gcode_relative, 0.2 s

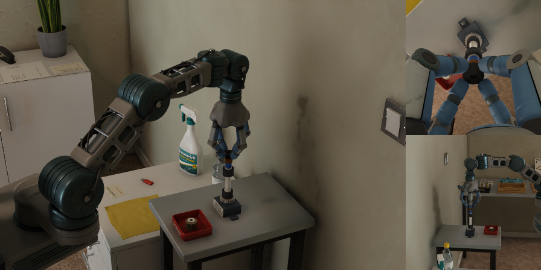R 553 -186 207, 0 0 -100, -17 -98 0, 26, tips 0 -22 156, 23 0 157, 0 23 157, -23 0 157. Base. Camera -509 -1151 1028, 62 63 -47, 71 -70 1

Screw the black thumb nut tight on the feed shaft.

G91 G1 X-1.1 Y0.9 Z24.4 A0.0 B0.0 C0.0 S51.7
M100 (thumb) 0.0 -17.9 0.8
M100 (index) 17.4 0.0 0.3
M100 (middle) 0.0 17.5 0.4
M100 (ring) -18.6 0.0 0.4
